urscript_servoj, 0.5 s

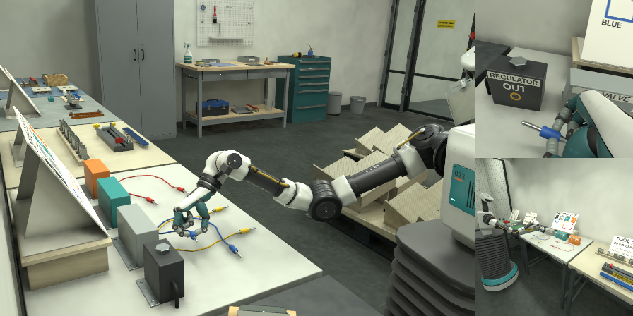R joints 56 18 69 41 -81 6, 691 -279 61, 3 47 -88, 100 2 4, 2, tips 18 34 106, 18 58 108, 7 45 63, -10 42 56, -22 42 51. Torso joints 263. Base. Camera 903 671 612, -31 -90 -32, -95 32 3
servoj([0.9843, 0.3164, 1.2056, 0.7201, -1.4202, 0.1037])
rq_move(250)
set_thumb([0.018, 0.034, 0.106])
set_index([0.018, 0.058, 0.108])
set_middle([0.007, 0.045, 0.063])
set_ring([-0.010, 0.042, 0.056])
set_little([-0.022, 0.042, 0.051])
set_torso([0.263])
set_base([0.000, 0.000, 0.0000])

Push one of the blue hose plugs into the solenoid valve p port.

servoj([0.8800, 0.2926, 1.3901, 0.4697, -1.3578, 0.5131])
rq_move(255)
set_thumb([0.020, 0.053, 0.095])
set_index([0.022, 0.040, 0.096])
set_ring([-0.011, 0.043, 0.056])
set_little([-0.021, 0.042, 0.052])
set_base([0.000, 0.000, -0.0001])
